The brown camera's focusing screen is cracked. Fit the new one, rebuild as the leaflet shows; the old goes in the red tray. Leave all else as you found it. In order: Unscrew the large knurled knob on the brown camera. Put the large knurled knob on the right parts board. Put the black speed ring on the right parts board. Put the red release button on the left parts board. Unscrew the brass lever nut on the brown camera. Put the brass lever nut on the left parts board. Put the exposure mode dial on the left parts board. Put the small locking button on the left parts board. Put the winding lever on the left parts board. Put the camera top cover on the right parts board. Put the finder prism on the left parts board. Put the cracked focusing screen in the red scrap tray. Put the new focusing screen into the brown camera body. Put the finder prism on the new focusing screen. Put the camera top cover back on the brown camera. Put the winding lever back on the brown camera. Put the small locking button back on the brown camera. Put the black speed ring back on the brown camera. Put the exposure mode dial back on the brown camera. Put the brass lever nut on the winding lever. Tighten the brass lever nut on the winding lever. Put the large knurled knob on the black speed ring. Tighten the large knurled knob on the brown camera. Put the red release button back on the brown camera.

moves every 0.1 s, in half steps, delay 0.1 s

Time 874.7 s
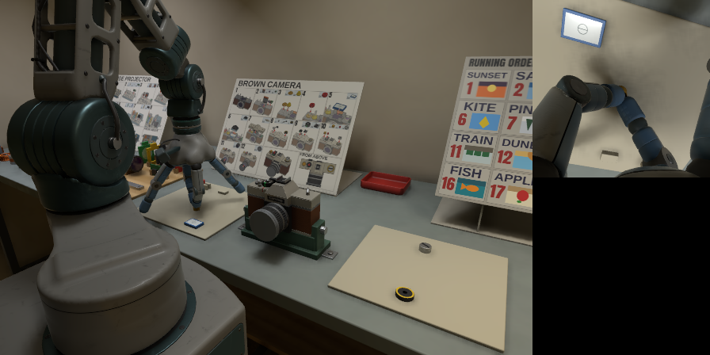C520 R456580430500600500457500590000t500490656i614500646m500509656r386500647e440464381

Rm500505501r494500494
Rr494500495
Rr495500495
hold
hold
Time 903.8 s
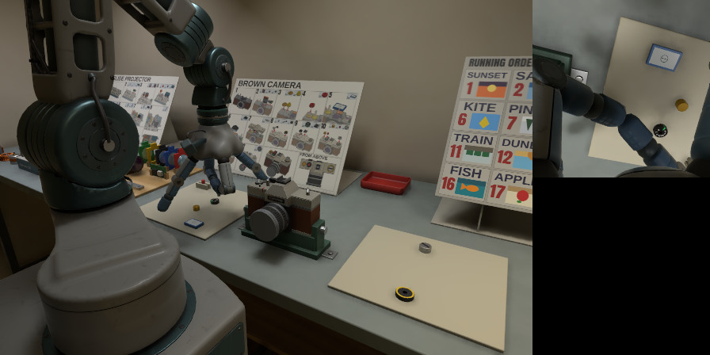C520 R472574415500600499458501591000t500491628i616500645m500510628r385500645e441461371

R500554500i502500498r497500498e519516534
R499534498i501500499e510512520
R502516499i501500499
R500508500
Rt500501500m500499500
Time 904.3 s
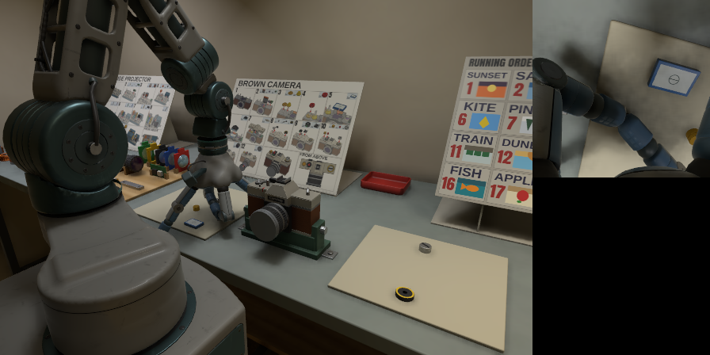C520 R471587415500600500458500591000t500491628i618500643m500510628r381500642e445465379

Rt500499500i499500501m500501500
Rt500496500m500504500
R502502499t500494500m500506500
Rt500492500i502500498m500508500r498500498
Rt500494500i504500496r497500497
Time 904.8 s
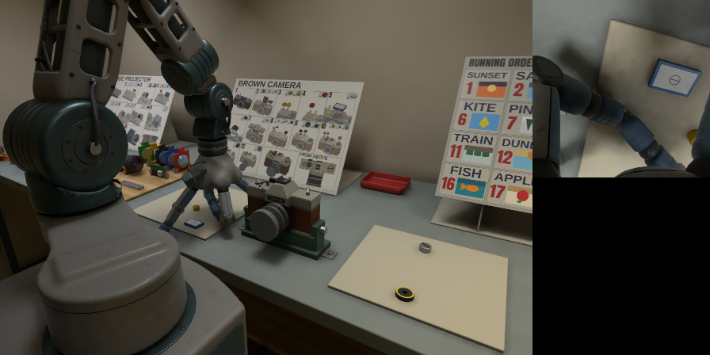C520 R471587415500600500458500591005t500488628i619500643m500513628r381500642e446465379

R500500500i505500495m500503500r496500497
Rr497500497
Ri502500498
Ri501500500r499500499
hold
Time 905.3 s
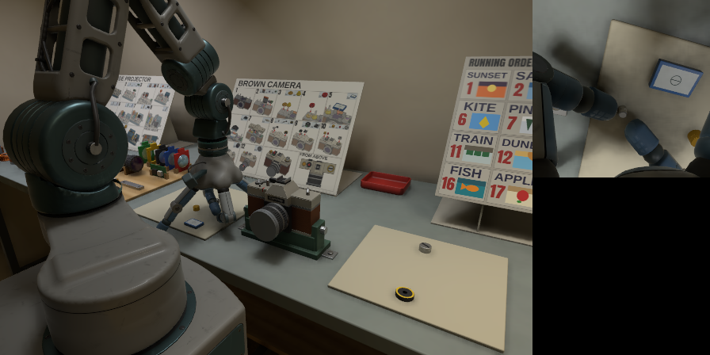C520 R471588415500600500458500591016t500482628i624500638m500518628r376500639e446465379

hold
R500486500
R500470500
R503444498
R506424495m500499499
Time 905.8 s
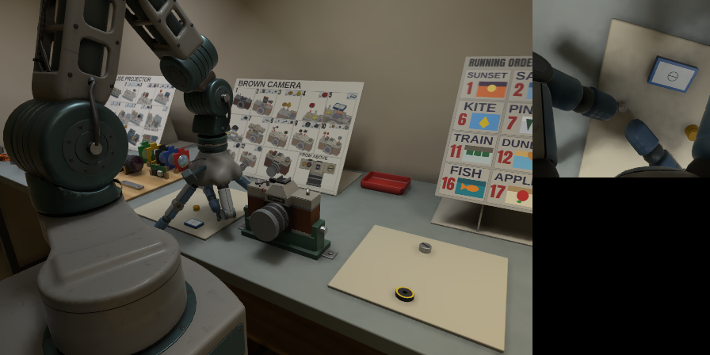C520 R471585415500600500458500591016t500482628i624500638m500518628r376500638e444464377

R514416492500504500500t500502498i499500501m500497497r501500501
R523418487498512501500t500501499i500500499m500499499r500500499
R531424481498526501500t500502498i499500501m500497497r501500501
R540430476498540501500t500503497i495500505m500494496r505500505
R548434467498550501500t500500501i501500500m500500501r499500500
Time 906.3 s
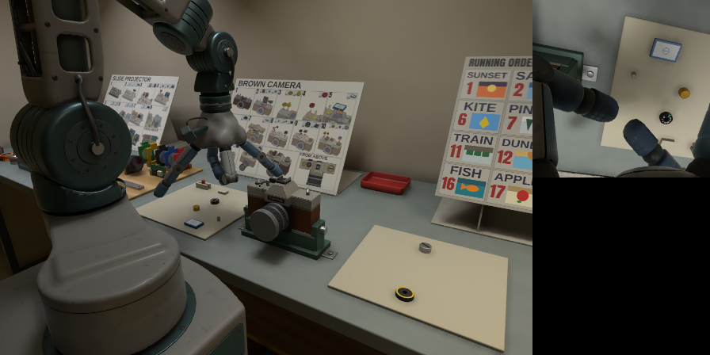C520 R474566413500600500463500593014t500483626i623500639m500516626r377500639e437461365

R559440461500554500500m500502503
R563452460500550500500
R559468461498544501500
R548494470498536501500
R535518477500526500500
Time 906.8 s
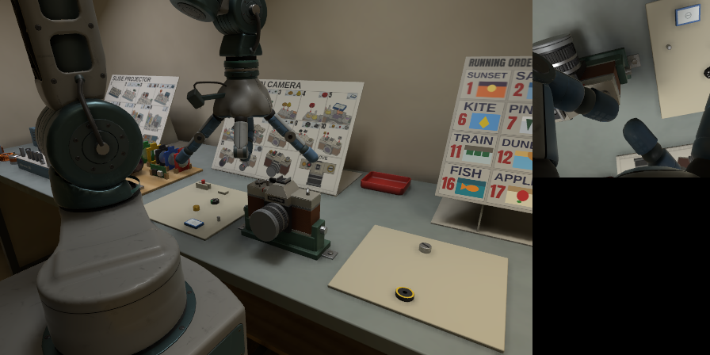C520 R488551404500600501506499600013t500484627i624500639m500516627r376500639e435461361

R520526487500514500500
R508524494499506498500
R502514499499502498500
hold
hold
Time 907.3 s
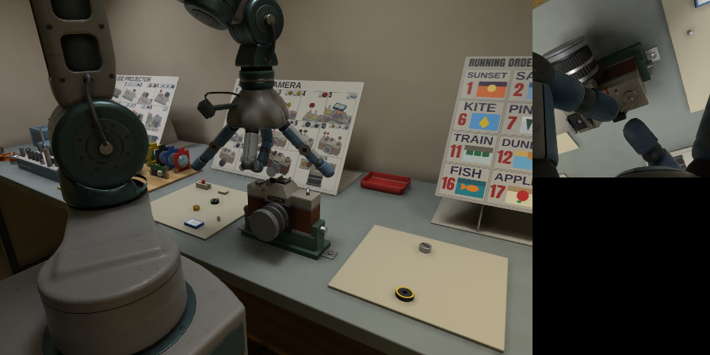C520 R494555400500600500522500597013t500484627i624500638m500516628r376500638e439461364

hold
R495506507
R491514512
R493524513
R493528511
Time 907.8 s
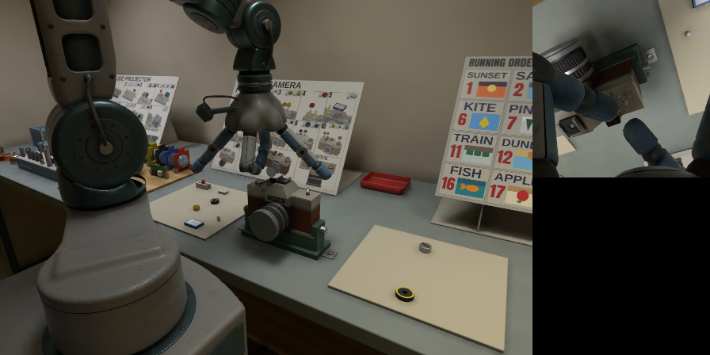C520 R493557401500600500522500597013t500484627i624500638m500516628r376500638e439461364

R496524508
R497518502
R500512500
R502508499
hold
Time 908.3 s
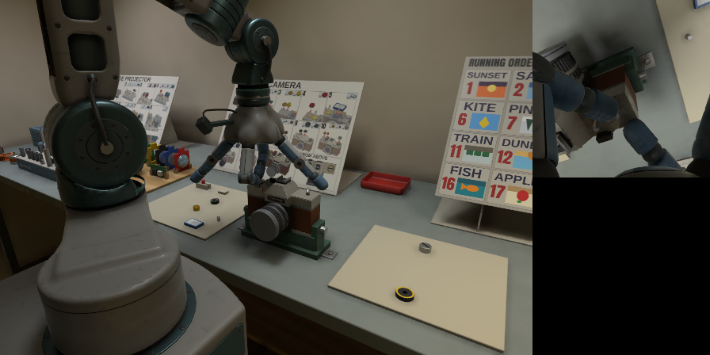C520 R492562403500600500522500597013t500484627i624500638m500516628r376500638e442461366

hold
Rt500505500m500495500
hold
Rt500505500m500495500
Rt500499500
Rt500501498i499500500m500497497r501500500
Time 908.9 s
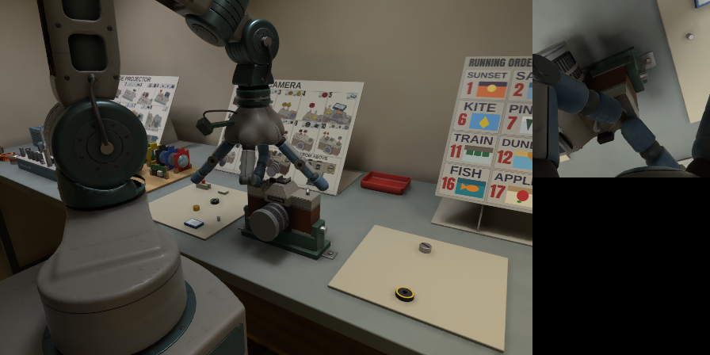C520 R492563402500600500522500597007t500487628i624500638m500513629r376500638e442461366

Rt500502497i496500504m500496495r504500504
Ri493500506m500497496r507500506
Rt500503498
Ri493500505r507500505
Ri493500505m500496497r507500505
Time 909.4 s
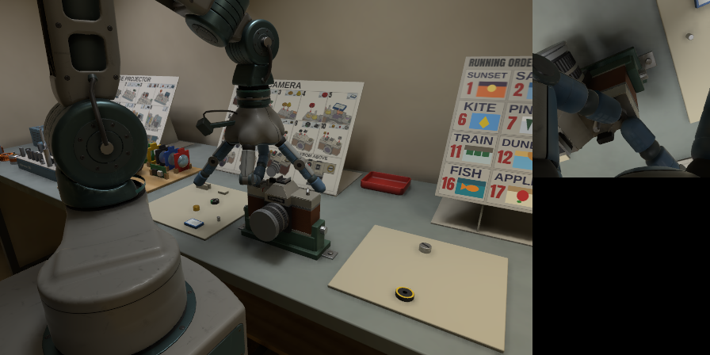C520 R492563403500600500522500597007t500487627i618500643m500513628r382500643e442461366

Ri493500505r507500505
Ri493500505r507500505
R500492500t500502499i493500505r507500505
R500476500500502500500i496500503m500497497r504500503
R498458507500508500500i499500500r501500500
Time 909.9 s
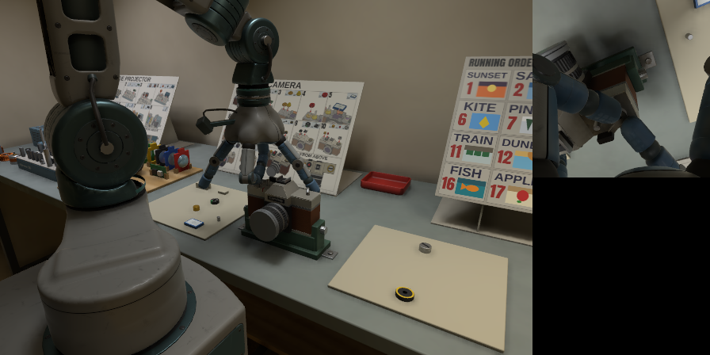C520 R492562403500600500522500597007t500487628i608500651m500513628r392500651e442461366

R492446516500514500500i503500498r497500498
R483448534500520500500i504500497m500498498r496500497
R475464553501526502500i504500497r496500497
R466488570500534503500i504500497r496500497
R460508588498542501500i504500498
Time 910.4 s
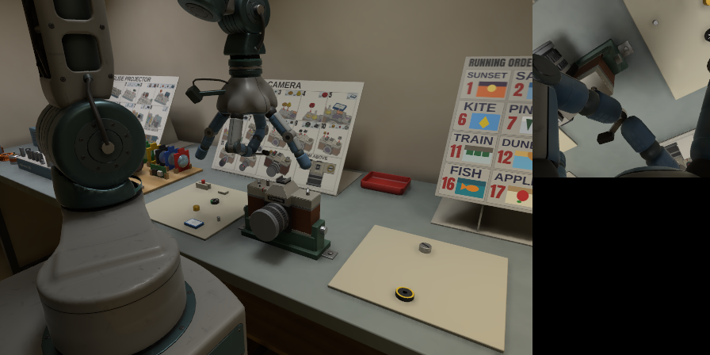C520 R489550411500600500539500592007t500487628i610500649m500513628r389500649e439461364

R452524601500548500500t500501499i503500498r497500498
R447536610503550500500i502500498
R447546610503552500500i503500498r498500498e513522574
R449552606503552500500i504500496r498500499e508530578
R452558594503544500500
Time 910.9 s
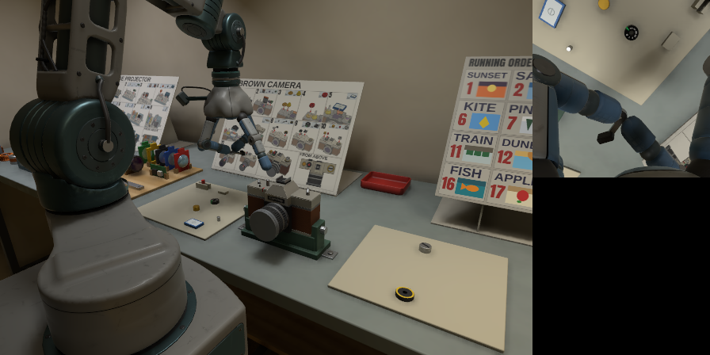C520 R476558438500600499575501566007t500487628i615500646m500513628r386500646e444464378

R463562580503532500500
R471566561503520500500
R481568543i501500499r498500499
R488560527
R497544512503500500500r497500498
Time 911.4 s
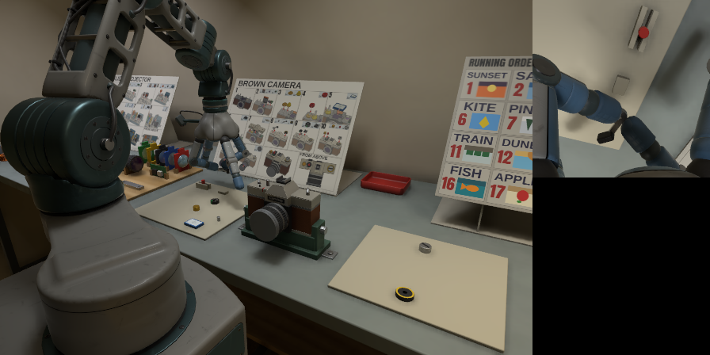C520 R468575455500600499588501548007t500487628i619500643m500513628r384500645e446473396

R500526503
hold
R502502499
hold
hold
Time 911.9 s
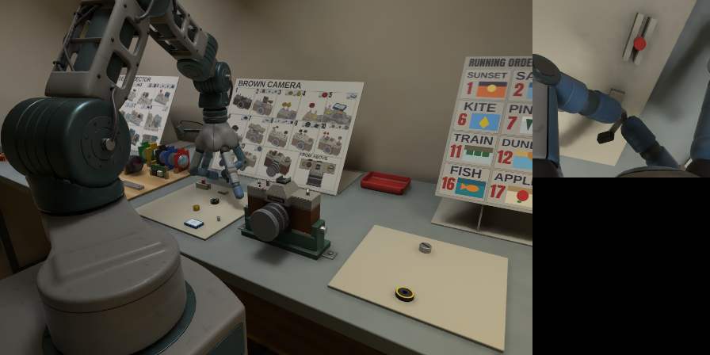C520 R467580456500600500588500548007t500487628i619500643m500513628r382500643e447475399

R500514500r499500499
R499528498i501500499m500498499
R500534500r498500498
R500528500
R500518500i501500499
